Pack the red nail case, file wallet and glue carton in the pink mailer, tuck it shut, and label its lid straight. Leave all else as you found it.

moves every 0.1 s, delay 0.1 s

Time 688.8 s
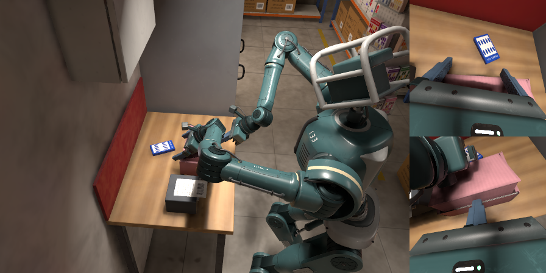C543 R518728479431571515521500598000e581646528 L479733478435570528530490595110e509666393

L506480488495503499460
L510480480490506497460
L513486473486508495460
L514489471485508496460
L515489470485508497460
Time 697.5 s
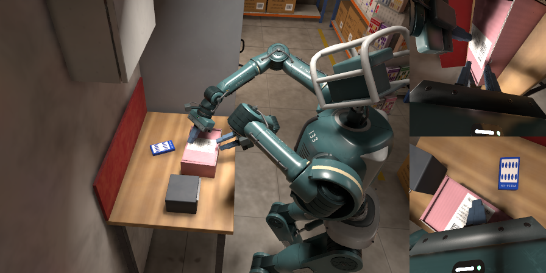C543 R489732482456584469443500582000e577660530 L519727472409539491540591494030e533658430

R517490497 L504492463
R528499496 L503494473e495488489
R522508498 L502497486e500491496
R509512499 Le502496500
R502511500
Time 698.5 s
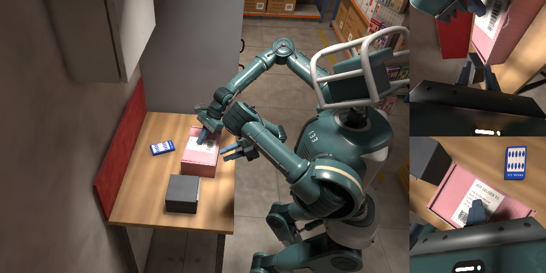C543 R498732480456584470443500582000e581655533 L521723455409540491540591494030e529651423

R517490497
R527498496
R521507498
R509512498
R502510499
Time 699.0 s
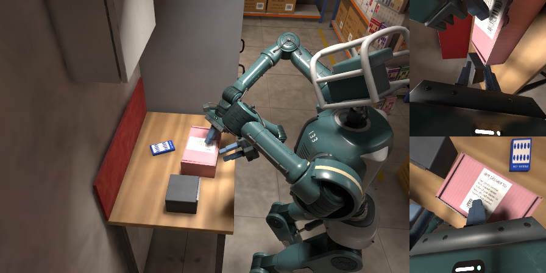C543 R507731479456585470443500582000e586651535 L521723455409540491540591494030e529651423

R500506500
hold
hold
hold
hold
R501493502 L502495492500500500540e503490498
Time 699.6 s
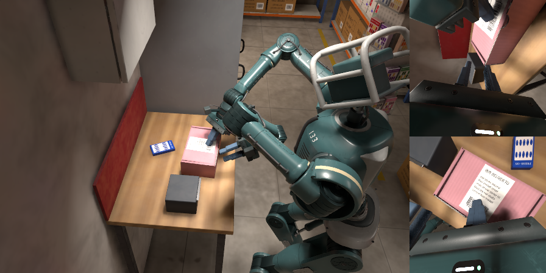C543 R507732479456584469443500582000e586651535 L521723455409539491540591494030e529651423

R503481506500500499540 L504490484e506480495
R507470515500500500540 L506487478e507476492
R512467525500500500540 L507486475e509473491
R513469532500499500540 L505487479e507478491
R514473532500499500540 L503491485e502488493
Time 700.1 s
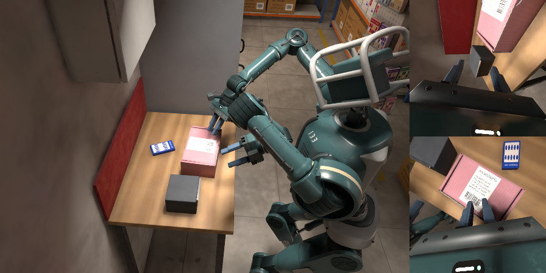C543 R511719487456585470443500582024e594649540 L523717445408539491540591494066e532641420

R512480526500500500540 L502496492
R507486517500500500532
R503493509
R501498503
hold
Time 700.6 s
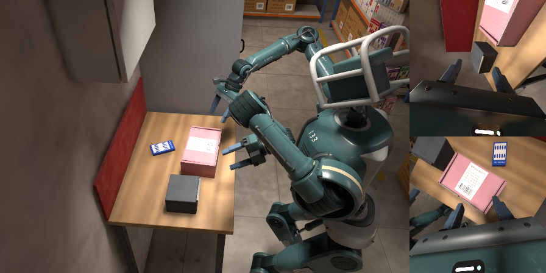C543 R516711498456585469443500582070e607649546 L524715442409539491540591494070e532638418

hold
hold
hold
hold
hold
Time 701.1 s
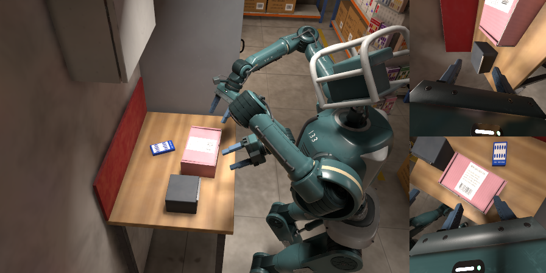C543 R516711498456585469443500582070e607649546 L524715442409539491540591494070e532638418

hold
hold
hold
hold
hold
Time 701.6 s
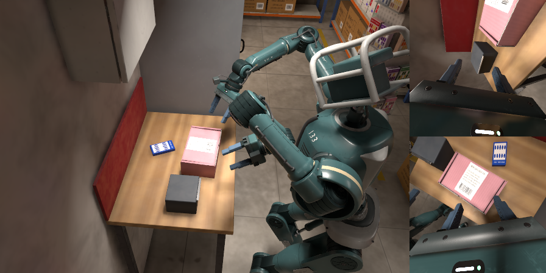C543 R516711498456585469443500582070e607649546 L524715442409539491540591494070e532638418

done
